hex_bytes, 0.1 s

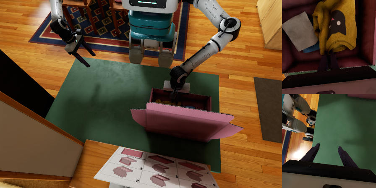R -361 785 696, 37 93 -8, -25 2 -97, 81. L 158 870 436, 7 100 -2, -97 7 21, 11. Base. Camera 903, -4 87 49, 100 5 0

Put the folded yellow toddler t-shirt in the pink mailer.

8008008008008008005D98007DE7FF800800800C60800800800
